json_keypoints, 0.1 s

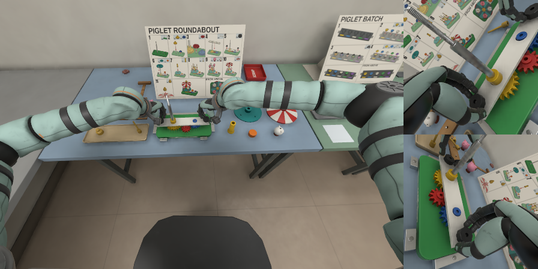R 550 -10 58, -1 -1 -100, 69 73 -2, 27, tips 13 20 105, 20 60 105, 5 59 105. L 540 180 59, -1 1 -100, -97 23 1, 27, tips 12 -19 104, 20 -59 105, 5 -60 106. Base. Head 1 46. Camera 169 2 519, 55 1 -84, 2 -100 0
{"right": {"points": [550.5, -7.9, 177.8, 533.4, -26.9, 58.2, 565.8, 7.5, 57.4], "thumb": [13.0, 19.7, 104.7], "index": [20.1, 59.7, 105.3], "middle": [5.1, 59.3, 105.4]}, "left": {"points": [540.8, 178.3, 178.5, 516.5, 184.9, 58.9, 562.6, 174.2, 58.3], "thumb": [12.3, -19.3, 104.5], "index": [20.0, -58.8, 105.4], "middle": [5.2, -59.8, 105.8]}, "base": [0.0, 0.0, 0.000], "head": [0.017, 0.803]}

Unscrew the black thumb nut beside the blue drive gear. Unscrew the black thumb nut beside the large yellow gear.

{"right": {"points": [551.9, -8.9, 177.2, 526.9, -18.0, 57.6, 573.8, -0.2, 56.9], "thumb": [13.1, 18.0, 104.6], "index": [20.2, 60.2, 105.3], "middle": [5.1, 60.7, 105.4]}, "left": {"points": [541.5, 179.5, 177.9, 521.0, 196.0, 58.1, 560.2, 164.2, 57.7], "thumb": [12.5, -17.3, 104.5], "index": [20.0, -60.8, 105.4], "middle": [5.2, -60.3, 105.7]}, "base": [-0.1, 0.1, 0.000]}
